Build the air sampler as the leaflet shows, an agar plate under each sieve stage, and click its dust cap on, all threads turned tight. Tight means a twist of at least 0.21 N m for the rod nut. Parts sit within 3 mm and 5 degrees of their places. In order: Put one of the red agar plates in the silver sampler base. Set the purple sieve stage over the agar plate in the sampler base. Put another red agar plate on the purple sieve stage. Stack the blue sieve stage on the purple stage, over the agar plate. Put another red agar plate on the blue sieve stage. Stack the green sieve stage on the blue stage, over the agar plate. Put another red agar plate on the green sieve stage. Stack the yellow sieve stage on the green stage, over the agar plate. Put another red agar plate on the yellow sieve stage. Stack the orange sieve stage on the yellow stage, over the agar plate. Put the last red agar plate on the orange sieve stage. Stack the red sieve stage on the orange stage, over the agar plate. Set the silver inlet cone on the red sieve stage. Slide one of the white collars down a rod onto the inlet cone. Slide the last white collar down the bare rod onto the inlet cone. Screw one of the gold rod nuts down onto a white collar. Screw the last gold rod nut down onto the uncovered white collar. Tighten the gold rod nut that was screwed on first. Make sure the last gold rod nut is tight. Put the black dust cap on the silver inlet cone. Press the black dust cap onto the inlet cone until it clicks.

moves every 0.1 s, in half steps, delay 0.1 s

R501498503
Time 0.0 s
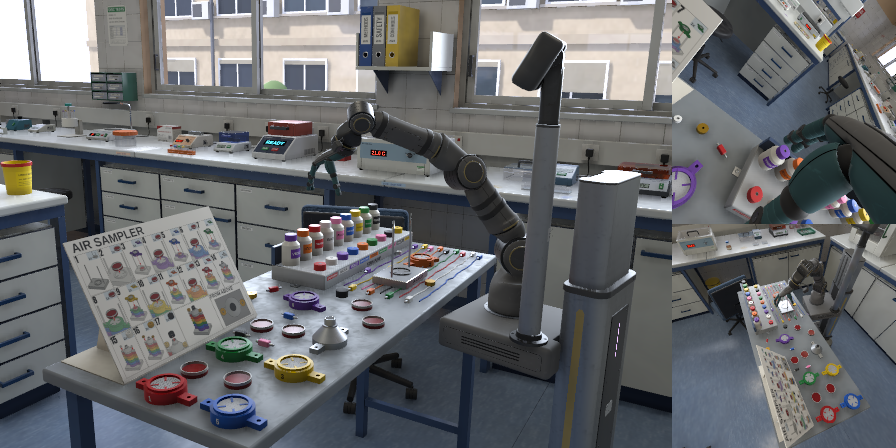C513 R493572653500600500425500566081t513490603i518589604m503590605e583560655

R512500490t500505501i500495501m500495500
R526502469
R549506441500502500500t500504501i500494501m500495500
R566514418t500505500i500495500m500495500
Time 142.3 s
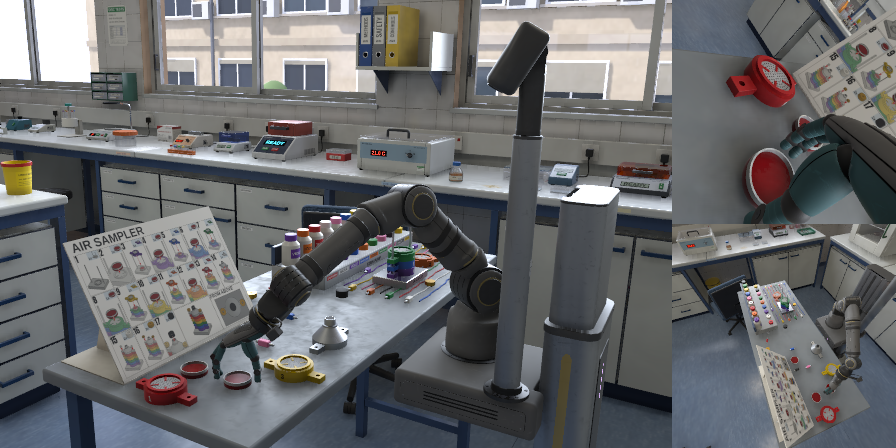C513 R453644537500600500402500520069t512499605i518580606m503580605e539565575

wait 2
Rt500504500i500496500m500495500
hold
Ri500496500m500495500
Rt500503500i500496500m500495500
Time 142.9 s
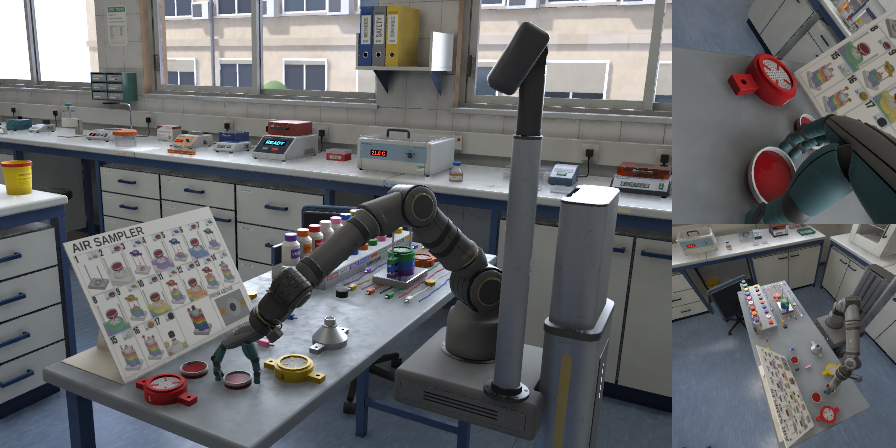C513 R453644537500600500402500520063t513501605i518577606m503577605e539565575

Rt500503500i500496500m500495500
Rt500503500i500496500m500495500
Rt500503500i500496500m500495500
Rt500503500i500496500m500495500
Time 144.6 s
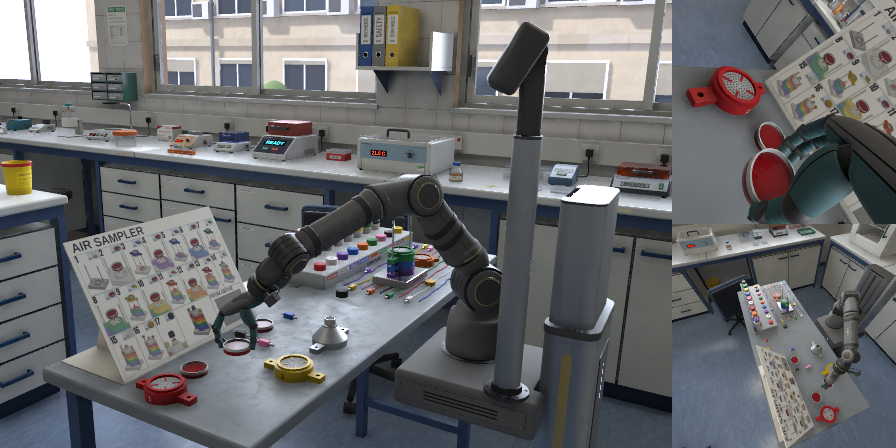C513 R451626550500600500402500520049t513506604i518568605m503567605e544559583

R483446636
R488456640
R492462644
R501466645
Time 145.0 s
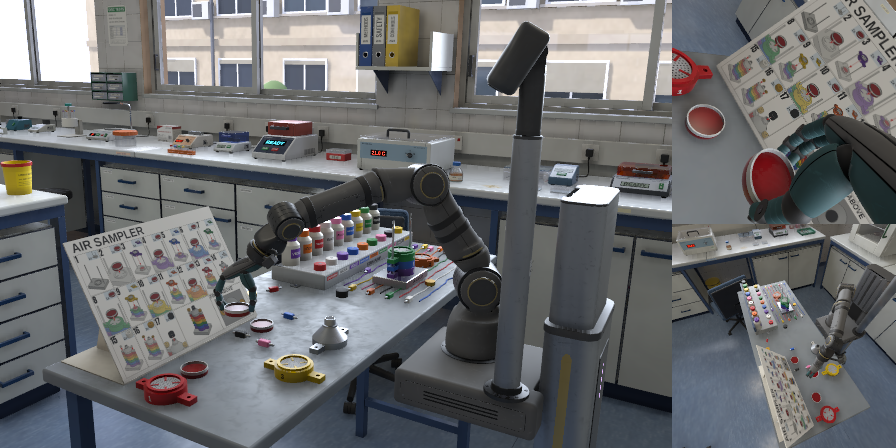C513 R448618575500600500402500520049t513506604i518568605m503567605e549556592

R511472646500498500500
R519476647500496500500
R525478647
R531480643500496500500
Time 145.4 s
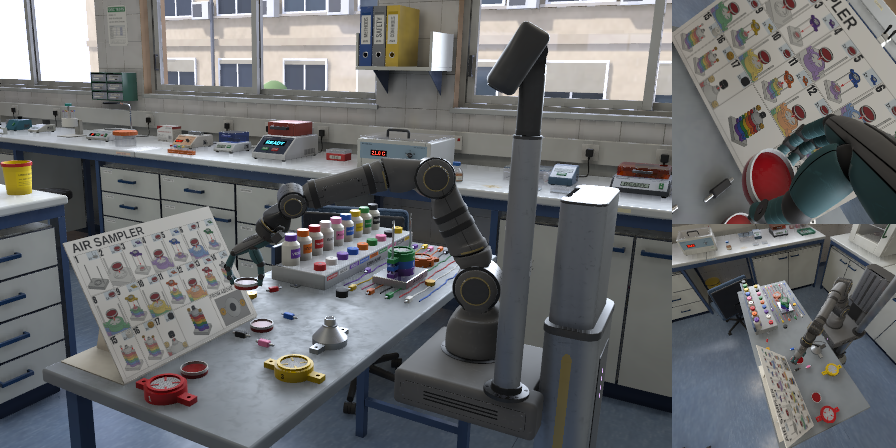C513 R451613601500600500402500518049t513506604i518568605m503567605e555553599

R537482643500496500500
R545484640501496498500
R554486639501496498500
R560488634502494501500
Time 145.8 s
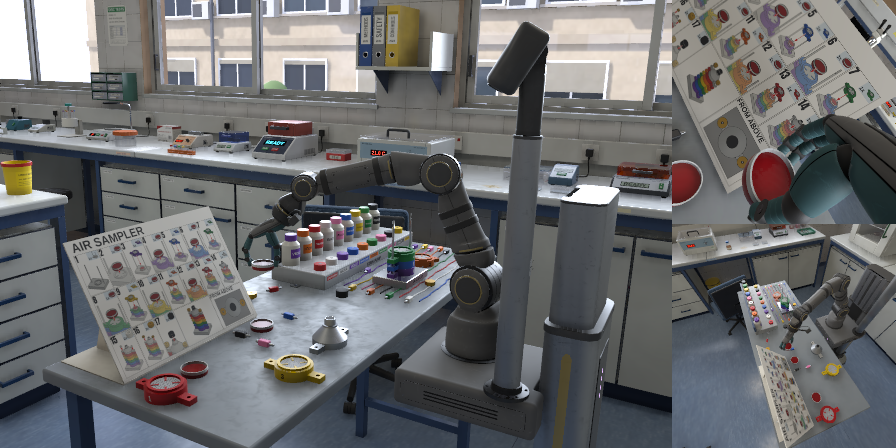C513 R458610624500600499401500517049t513506604i518568605m503567605e559553604

R565490632
R573492627500496500500
R581492623501496498500
R589492617501494498500
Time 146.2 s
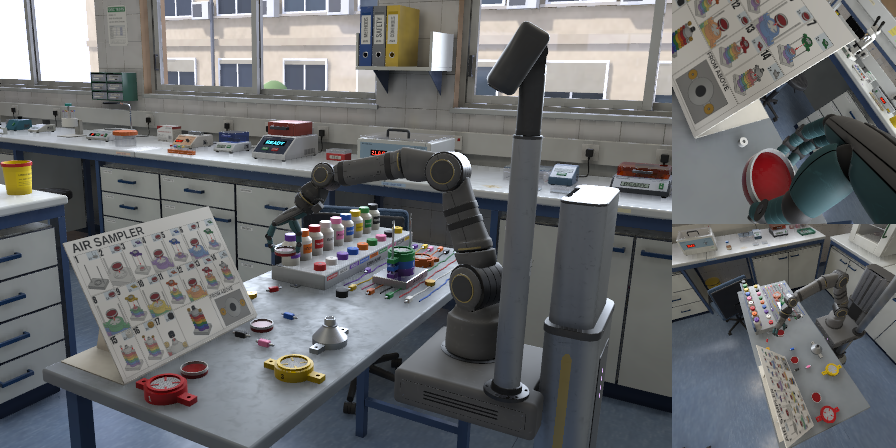C513 R472608650500600500401500514049t513506604i518568605m503567605e565552610

R593494614t501512500i499494500
R598494610500496500500
R603496603500496500500
R610496595500496500500e533504527
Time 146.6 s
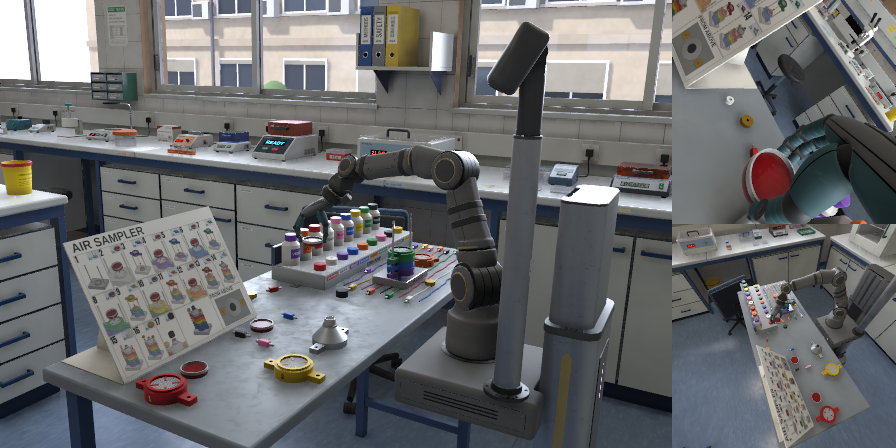C513 R490607670500600500401500511049t513506605i518568605m503567605e570552614

R617498589500496500500
R620498586500496500500
R621498582501496498500
R626500575501496498500
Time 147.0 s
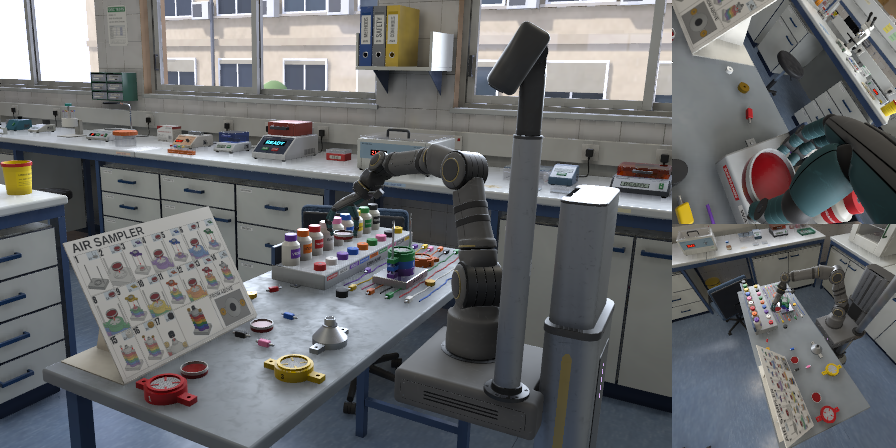C513 R511607685500600500400500508049t513506605i518568605m503567605e576553618

R631502567501496498500
R635508555500496500500
R636516547500496500500
R623526536
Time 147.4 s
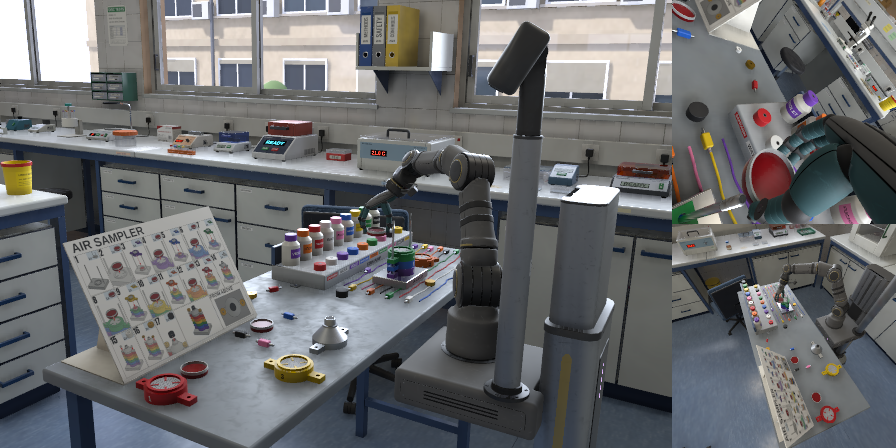C513 R533608695499600500400499506049t513506605i518568605m503567605e580555621

R597538525
R564538512
hold
hold
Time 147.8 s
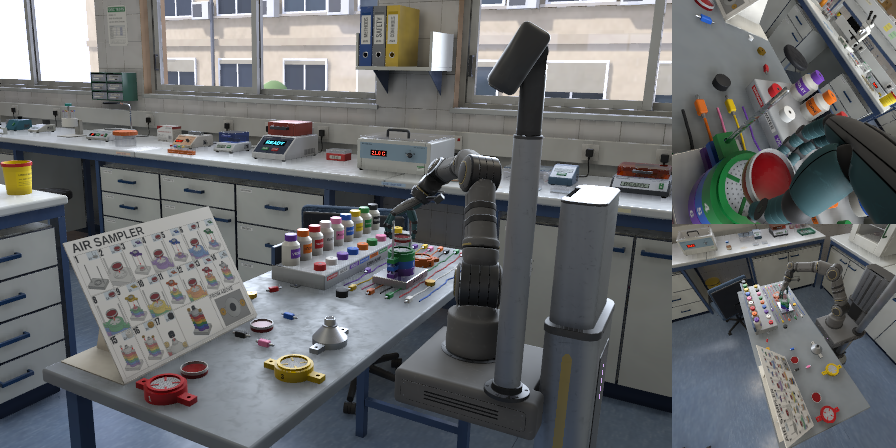C513 R550614699499600500400499505049t513506605i518568605m503567605e585556624

R500500500
hold
R498500499498498499500
hold
R497500501
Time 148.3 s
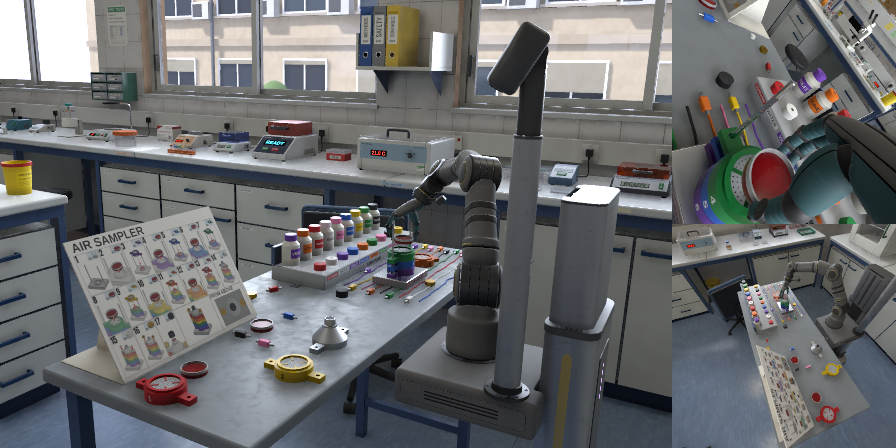C513 R550615699500600500400500504049t513506605i518568605m503567605e585557625

hold
hold
R494502498
R491508497t499511499m501495499
R491516497
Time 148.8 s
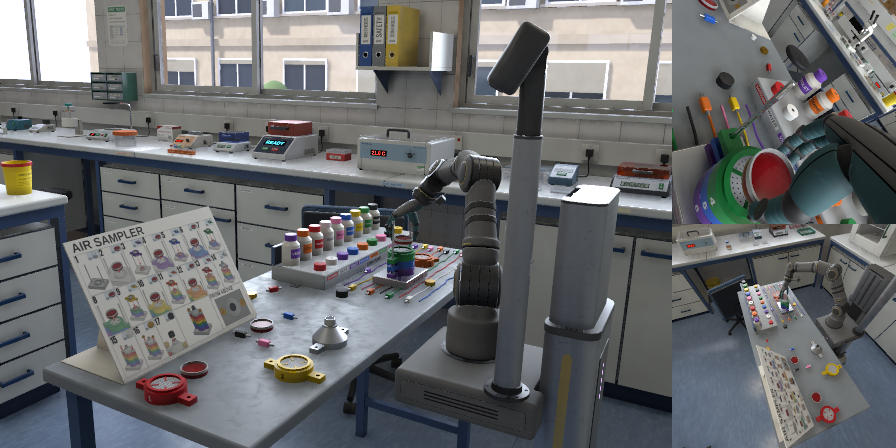C513 R549615699500600499400500504049t513506605i518568605m503567605e585557625

R494522498
R498524499
R500520500
R500514500
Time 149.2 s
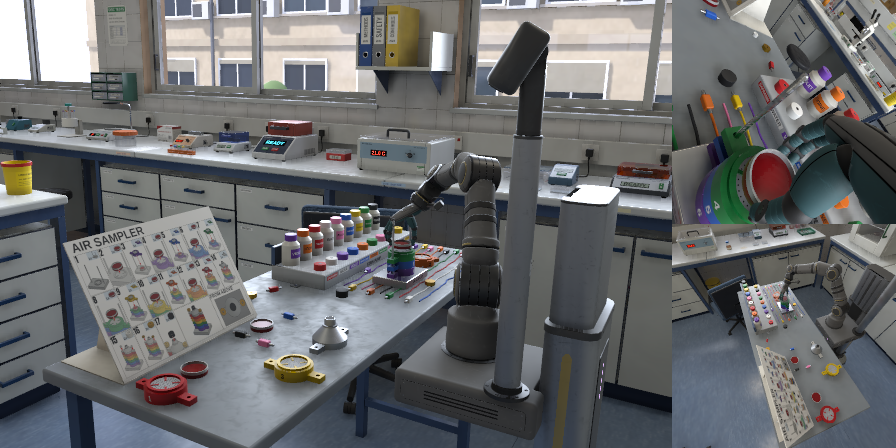C513 R548619699500600500400500504049t512506604i518568605m504567605e585557625

R500510500
hold
hold
Rt501512500
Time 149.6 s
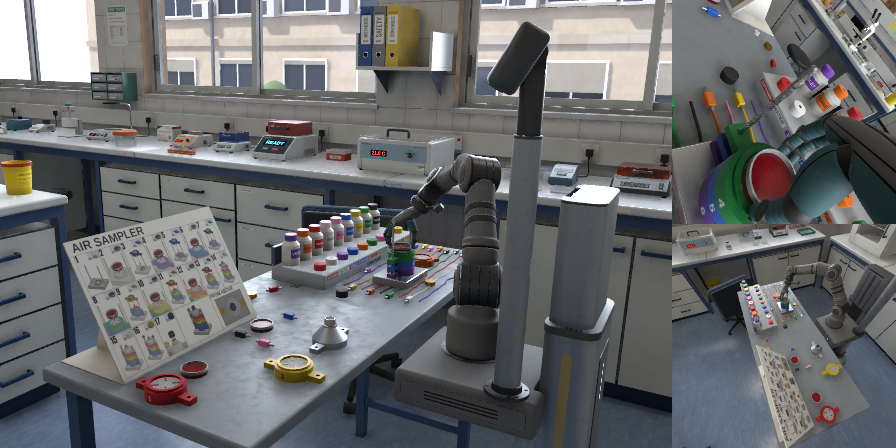C513 R548620699500600499400500504049t512506604i518568605m504567605e585557625

hold
hold
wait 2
R498502499
hold
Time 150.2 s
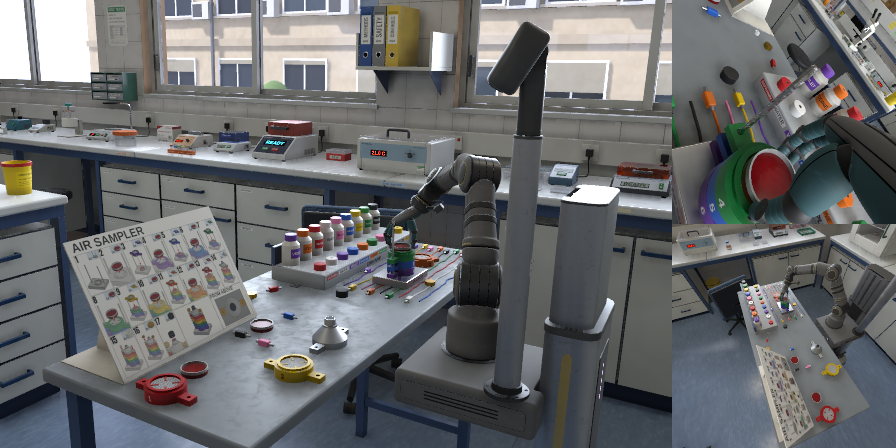C513 R548620699500600500400500504049t513506605i518568606m504568605e585557625

hold
hold
R500502500t501506500i500497500m500498500
Rt500501500i500499500m500500501
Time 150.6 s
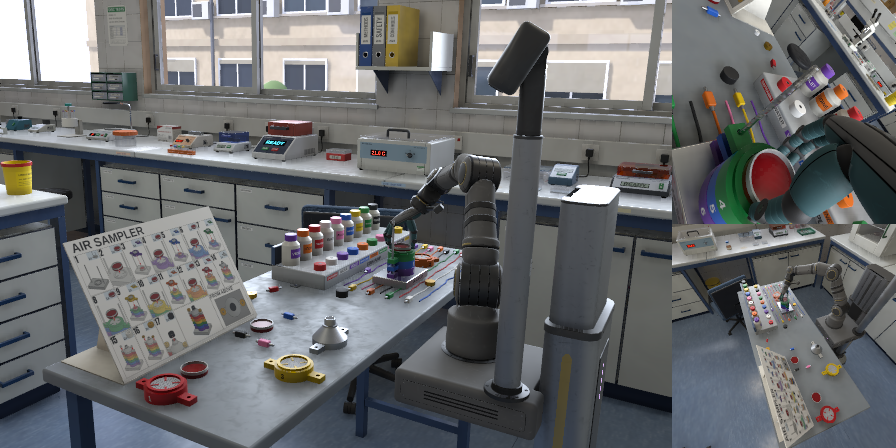C513 R548621698500600500400500504049t513506605i518568606m504567605e585557625

Rt500499500i500501500m500501500
Rt500499500i500502500m500502500
R498500499t500498500i500502500m500503500
R498498499t500498500i500503500m500504500
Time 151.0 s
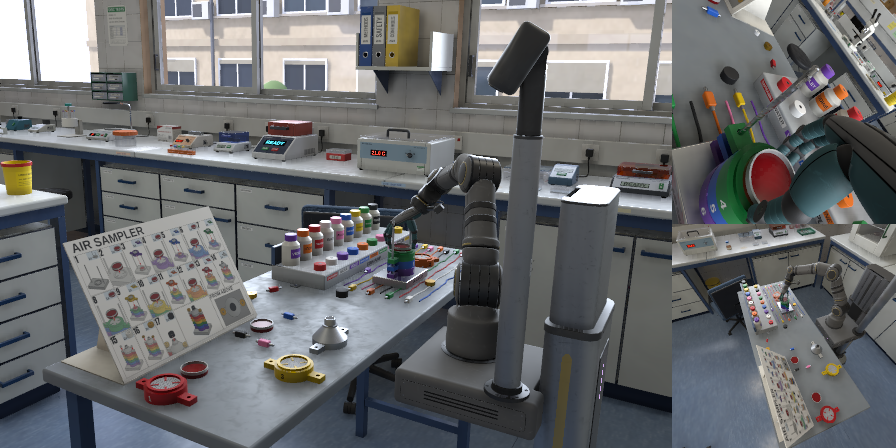C513 R548621698500600500400500504052t513504605i518570606m503568605e585557625

R498492499t500492500i500510500m500513500
R500486500t500488499i500515500m500518500
R499470502t500489498i500515498m500517499
R498456495i500509498m500509499
